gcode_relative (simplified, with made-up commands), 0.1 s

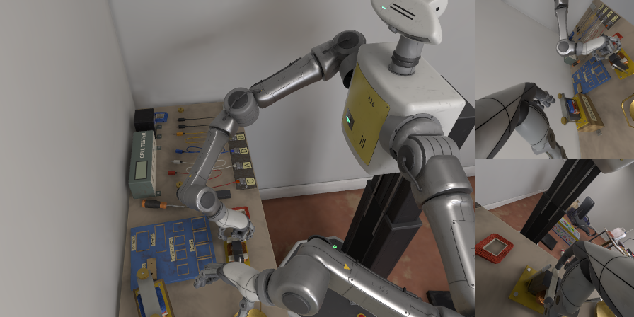R 507 110 77, 4 10 -99, -99 12 -3, 39, tips 13 13 129, 16 88 130, 7 49 68, -11 46 60. L 579 434 341, 47 18 -87, -50 86 -9, 104, tips 9 10 133, 25 -112 135, 6 -113 135, -11 -113 131. Base. Camera 592 756 1109, -10 -70 -71, -99 14 0

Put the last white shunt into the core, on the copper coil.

T1 G91 G1 X0.0 Y-0.4 Z-1.7 A0.0 B0.0 C0.0 S23.4
